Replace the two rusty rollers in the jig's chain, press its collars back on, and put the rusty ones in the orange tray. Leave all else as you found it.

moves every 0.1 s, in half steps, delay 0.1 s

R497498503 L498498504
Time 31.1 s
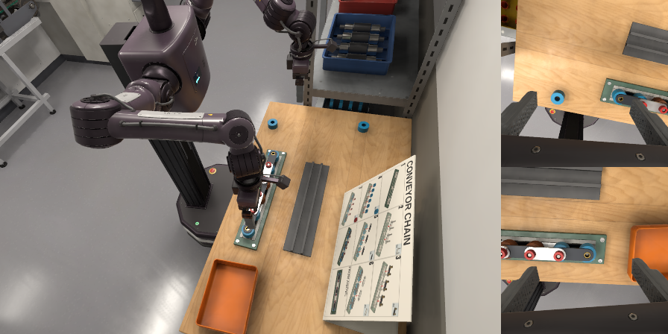C553 R481688352500600500482500402110e408602361 L523671452500600500482500402110e469581514

R497492503 L498492504
R498478504e506480501 L497480503e503486495
R498462504e506464501 L497464503e503468495
R497454503e506456501 L498454504e503462495
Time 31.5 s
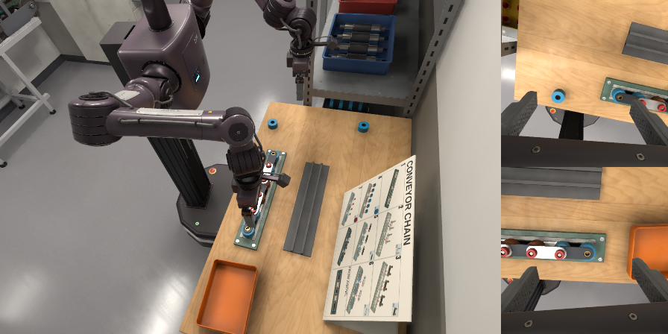C553 R481683352500600500482500402110e408598361 L523666452500600500482500402110e469577514

R497458503e506460501 L498458504e503464495
R497468501e507464499 L497468503e505468494
R499484502e507480499 L497484503e505484494
L499496502
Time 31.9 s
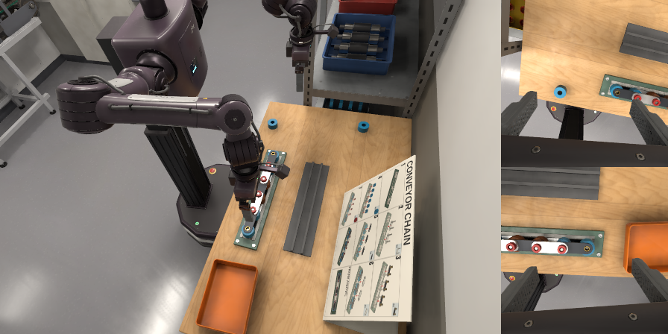C553 R481677352500600500482500402110e408590361 L522660452500600500482500402110e469570514

hold
R497496503
hold
hold
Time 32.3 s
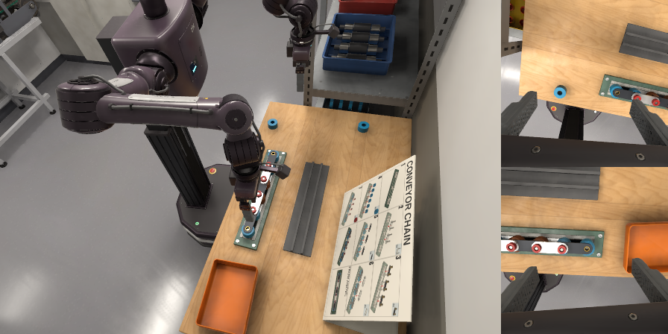C553 R481677352500600500483500402110e408591361 L523660452500600500482500402110e469570514

B499496498
B497487495
B496477492
B494469488
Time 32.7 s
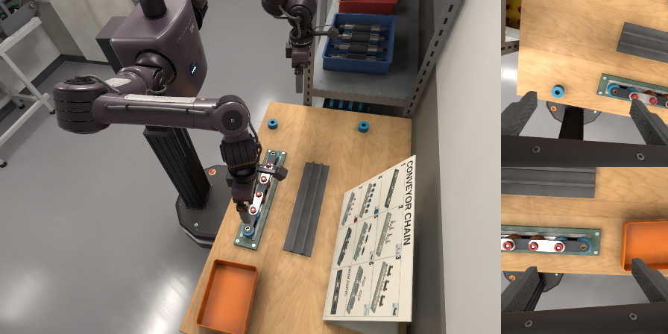C553 R477676347500600500481500402110e404591356 L521660447500600500481500402110e467570508

B492462485
B491456483
B490453482
R498498504 B489451482
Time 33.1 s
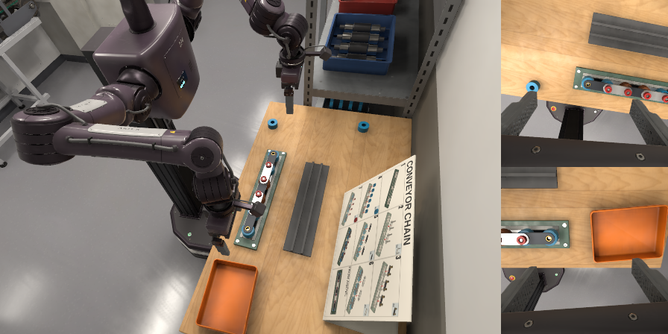C553 R462677324500600500476500403110e390591338 L511660421500600500476500403110e461570487

B490452482
B491454482
B491458484
B492464487
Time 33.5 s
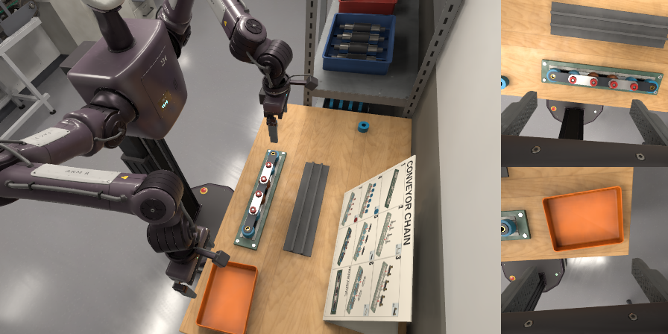C553 R445677302500600500471500404110e374591320 L499660396500600500471500404110e453570465

B494472489
B496480492
B498489496
hold
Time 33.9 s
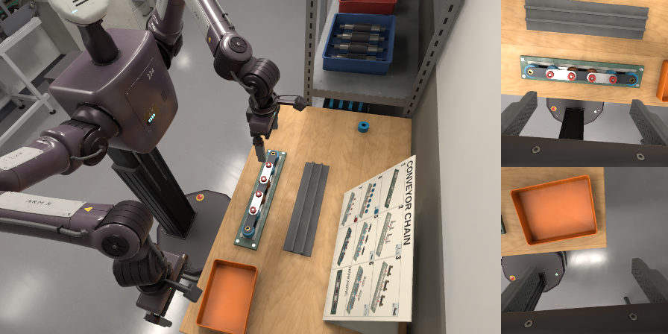C553 R437677292500600500469500405110e367590312 L493660385500600501468501405110e449570455

hold
hold
hold
hold
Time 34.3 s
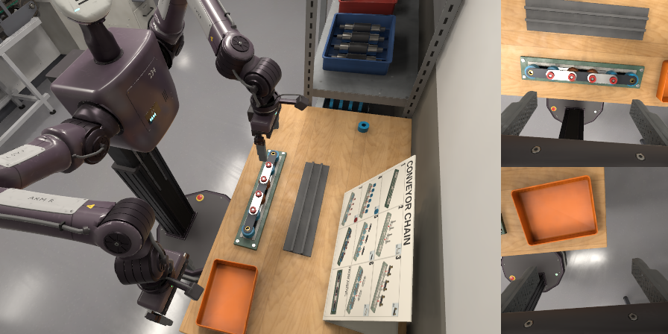C553 R438677293500600500469500405110e367591312 L494660386500600500469500405110e449570455

hold
L498498504
R496500505
R494502504501500498500
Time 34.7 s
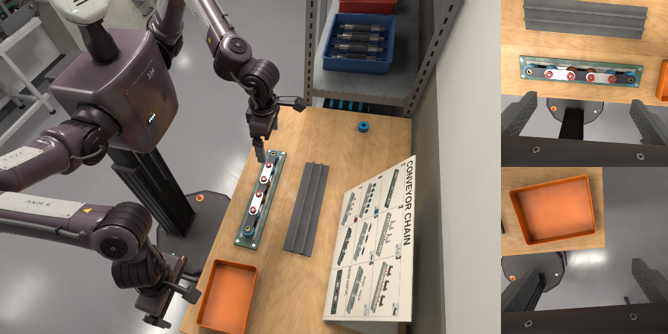C553 R437677292500600500469500405110e366591312 L493660385500600500468500405110e449570454

R489504499503502497500
R484508497504502495500
R481514498507502494500
R482518501507502494500
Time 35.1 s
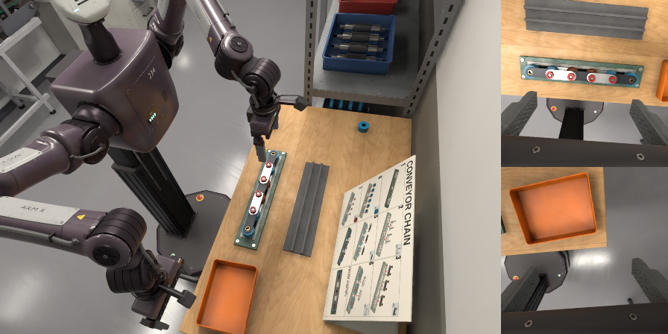C553 R435680291503600504468505406110e362595310 L493660385500600500469500405110e449570454

R483522503508502493500
R486526507510500493500
R488530512510498492500
R492536518513496491500e479544488
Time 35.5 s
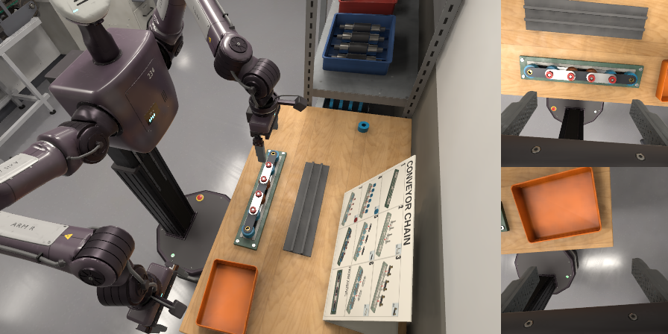C553 R432686292509599512468514406110e356601309 L493660385500600500469500405110e449570455

R496540527513494491500e483554485
R504544535514492489500e489558486
R513546543516490490500e494562484
R520546553516486490500e503566484
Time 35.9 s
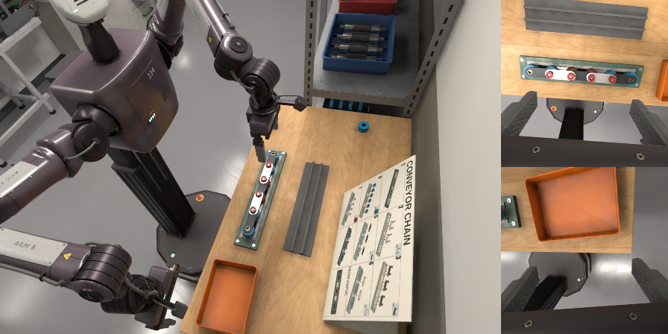C553 R433696299515596524475527407110e353613306 L493660385500600500468500405110e449570454

R529544562515482487500e507568485
R537540572515478487500e518568484
R543534579515474487500e534566485
R546532585512472488500e537564486
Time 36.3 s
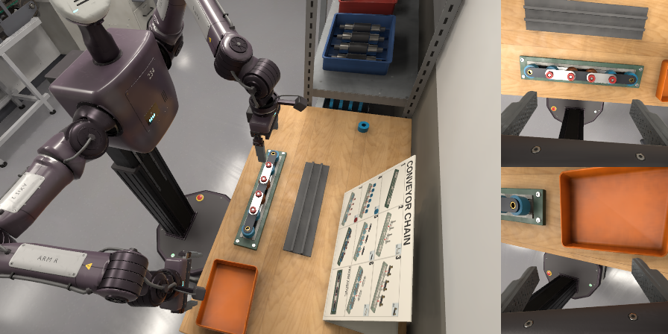C553 R441705314519591538494540408110e356627303 L493659385500600500469500405110e449570455

R551526590509470486500e548558487
R552518592507466485500e555548490
R551510594504462486500e565538493
R548506592501460487500e573526494
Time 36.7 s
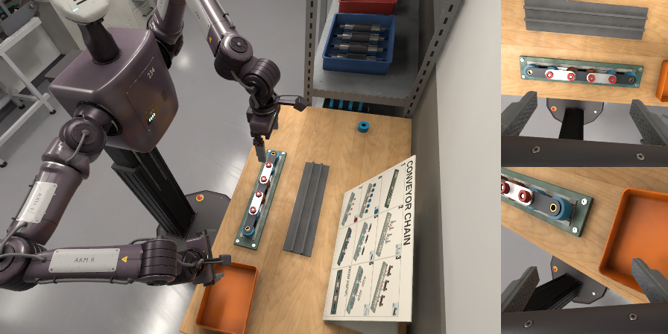C553 R453710334517586548522544413110e368638301 L493660385500600500469500405110e449570454

R543502588499460488500e574510497
R537498583494460489500e580504499
R532496574490460489500e578494503
R525496565487460490500e576486507
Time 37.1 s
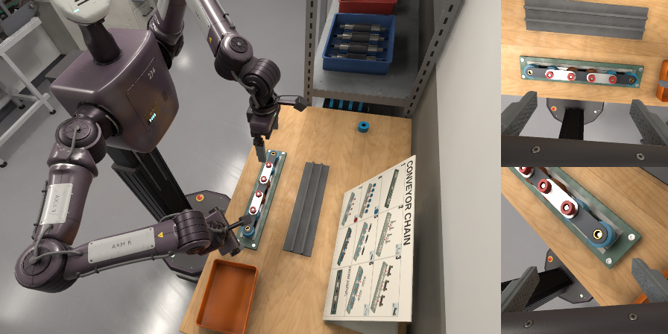C553 R463711353507588548555536425110e385638301 L493660385500600500469500405110e449570454

R521496554485460489500e575476508
R516496542484462491500e570468510
R513494530482464492500e562464513
R510494520479466493500e559456516
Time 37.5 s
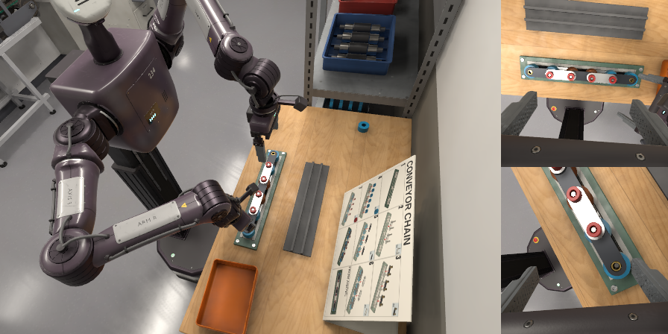C553 R466710361502592539575524439110e399631303 L493660385500600500469500405110e449570454

R508494510477470494500e554452521
R509494500477474494500e545454521
R506494492478476496500e542456524
R506492487478478496500e536456523
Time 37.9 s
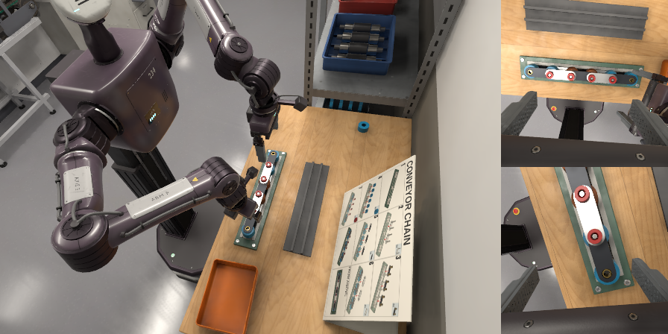C553 R468709361499598522588512453110e409621307 L493660385500600500469500405110e449570454

R506490483479480497500e529454522
R504490482481484498500e522460519
R504490482484486497500e517468516
R503490484486488498500e515474516
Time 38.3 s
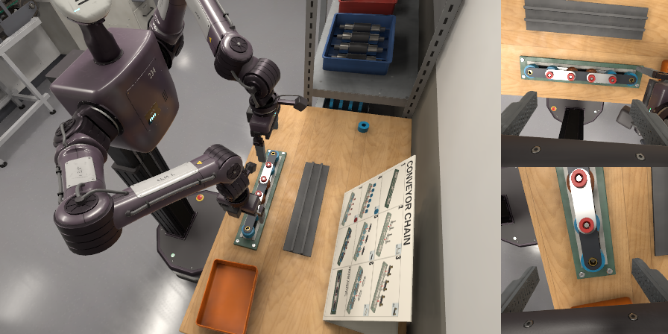C553 R470707356499600508593504464110e413612311 L493660385500600500469500405110e449570454

R504490486487492499500e515476516
R503492488489494499500e512482512
R501496494e507490508
R498498499
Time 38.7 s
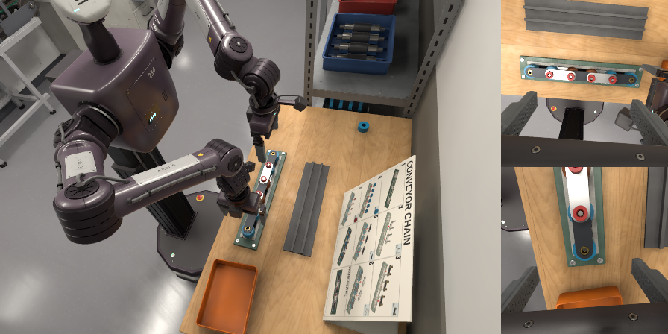C553 R471706353500600501595501469110e415608314 L493660385500600500468500405110e449570454

R497498501498500499500
hold
hold
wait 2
R498498504
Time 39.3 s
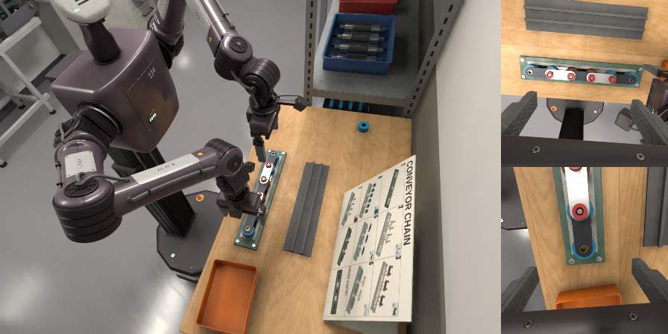C553 R471706353500600500595500469110e415608314 L493660385500600500468500405110e449570454

R499496506
hold
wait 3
L498500504500498500500
L498502504500494500500
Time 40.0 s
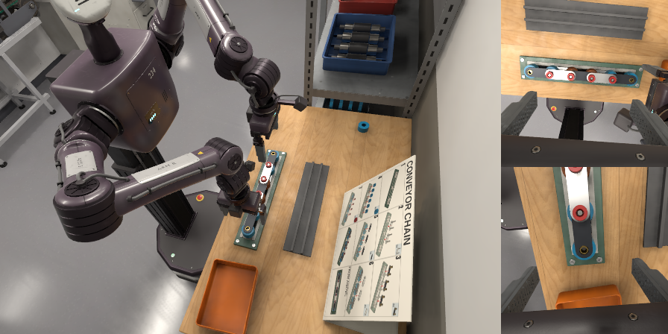C553 R471706353500600500595500469110e415608314 L493660385500600500469500405110e449570454

L498504504500490500500
L498504504497484501500
L498506504497480501500
L499510506500476500500
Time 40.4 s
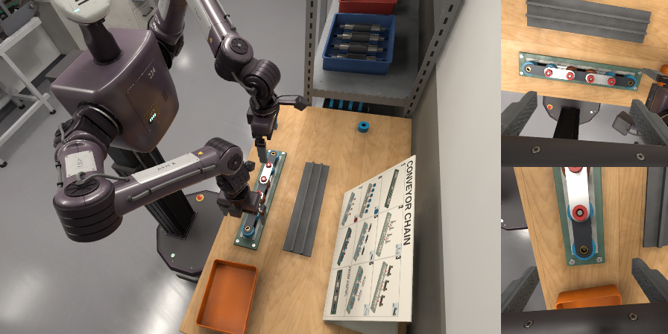C553 R471706353500600500595500469110e415608314 L493661385499600499480499402110e451571455

L499512506500470500500e508506497
L499512506497466501500e509506500
L498512508497462501500e514508502
L498514508499458502500e517512501
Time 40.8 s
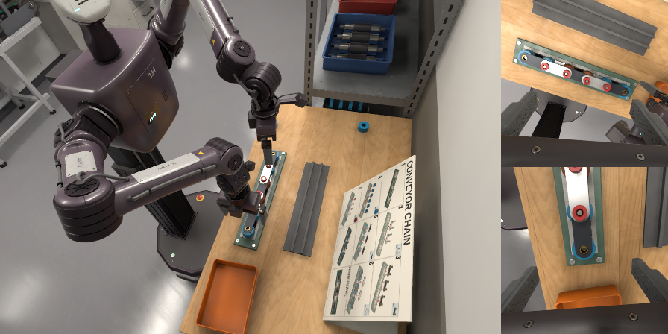C553 R471706353500600500595500469110e415608314 L494664386499600499502499400110e453571456

L498516508499454502500e518512499
L498518508499452502500e519512502
L498520508499448502500e520514505
L498522510498444504500e520516505
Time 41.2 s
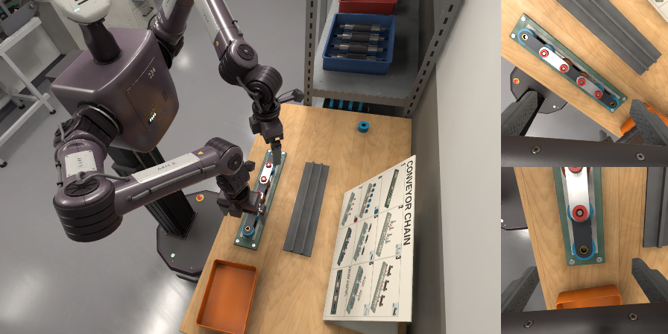C553 R471706353500600500595500469110e415608314 L494668387498600498538499407110e456574457

L499520511498440504500e522514506
L499522511499438502500e522516506
L497524512501436503500e522518506
L498524514500432504500e522518506
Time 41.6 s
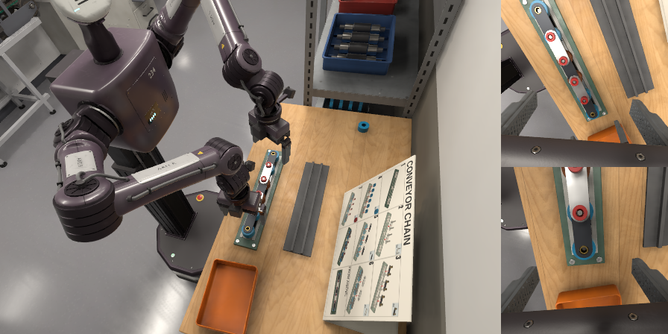C553 R471706354500600500595500469110e415608314 L494674389497600496580500440110e461576460

L499524513501430503500e523516508
L498524514501430503500e523520506
L495524515501428503500e523520508
L497526516501426503500e523520508
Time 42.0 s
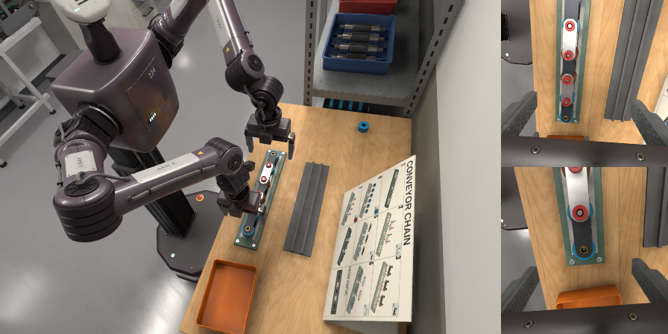C553 R471706353500600500595500469110e415608314 L494679391497600496599502483110e465580463

L497526516500426504500e523522508
L496526518502424505500e523522508
L496524518503424503500e521522507
L496524518503424503500e520522509
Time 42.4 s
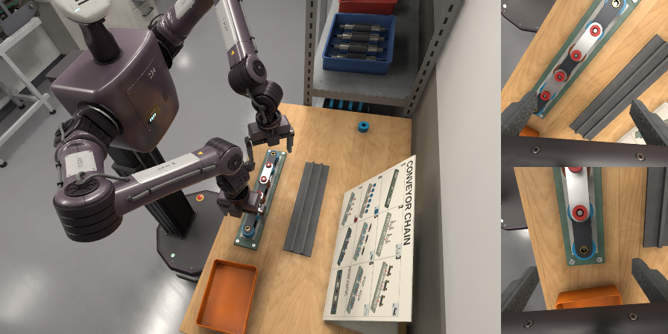C553 R471706354500600500595500469110e415608314 L493685394496600495591505540110e470584465

L496524518503424503500e520524509
L496524518504426502500e520524509
L495524520504426502500e519524511
L495522520503426503500e517522510
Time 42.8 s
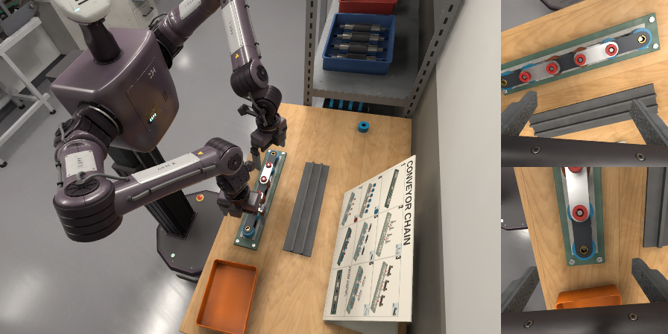C553 R471706353500600500595500469110e415608314 L493691398497600496554505584110e474588469

L495522520503428503500e516522509
L495520520504430502500e516522509
L493520519502432501500e515522511
L495518520502436501500e513522510
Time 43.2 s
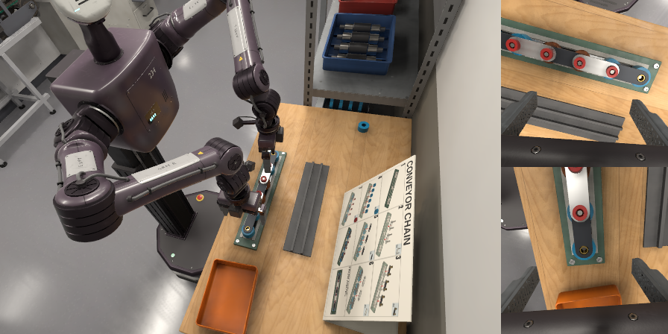C553 R471706354500600500595500469110e415608314 L492695402497600496501504600110e477593472

L495518520504438502500e512522508
L495516520504440502500e512520508
L494516517503442499500e512520508
L495514515503446499500e510518507
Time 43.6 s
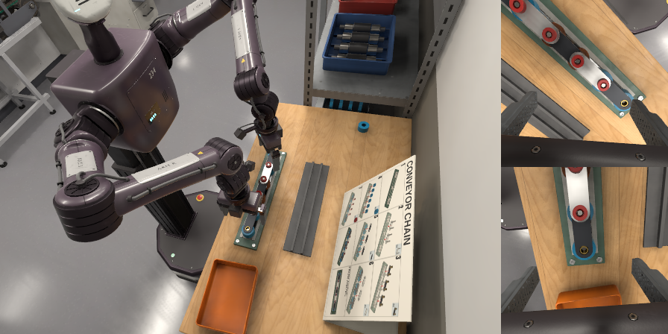C553 R471706354500600500595500469110e415608314 L491700405498600497455501589110e480597475

L497514516502450501500e508518506
L497512516502452501500
L495510515503456499500
L496508514501462498500
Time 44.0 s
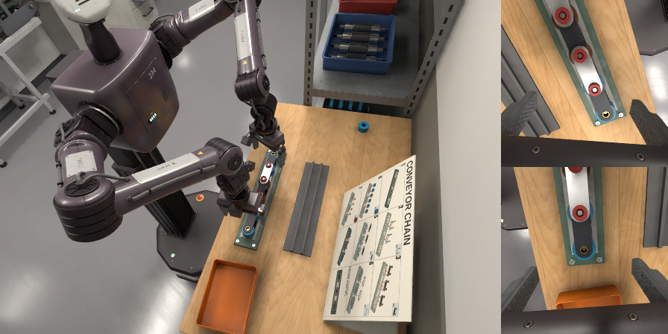C553 R471706354500600500595500469110e415608314 L491703409499600499424500566110e482600477

L496510514500466500500
L497508512502468501500
L498506510503474499500
L496504509501478498500
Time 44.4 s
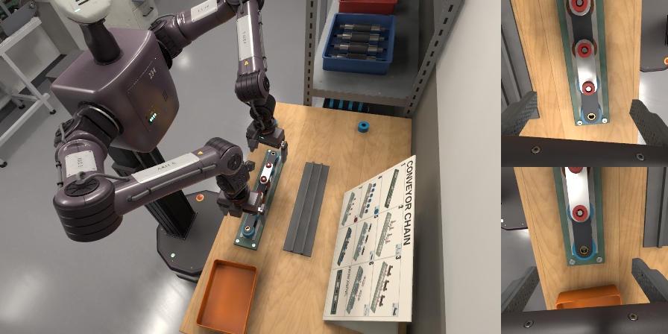C553 R471706354500600500595500469110e415608314 L491705411499600500410500544110e483603478

L497504507500482500500e502502501
L497502507500486500500
L497500505500492500500
L498500504500496500500
